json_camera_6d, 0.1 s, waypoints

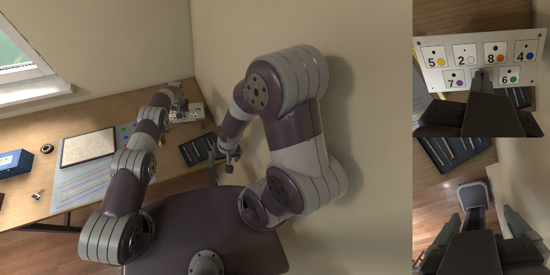R 73 96 701, 0 52 85, 98 -17 10, 94. L -136 -134 968, 2 38 93, 99 10 -6, 5. Camera 893, 0 -52 -86
{"right": {"position": [0.073, 0.096, 0.701], "rotation": [-0.200, -0.838, 0.508, 0.980, -0.171, 0.103], "gripper": 0.094}, "left": {"position": [-0.136, -0.134, 0.968], "rotation": [0.116, -0.921, 0.372, 0.993, 0.100, -0.062], "gripper": 0.005}}

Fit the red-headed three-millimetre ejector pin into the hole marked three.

{"right": {"position": [0.073, 0.095, 0.703], "rotation": [-0.200, -0.838, 0.508, 0.980, -0.171, 0.103], "gripper": 0.094}, "left": {"position": [-0.136, -0.134, 0.968], "rotation": [0.114, -0.922, 0.370, 0.993, 0.097, -0.064], "gripper": 0.025}}
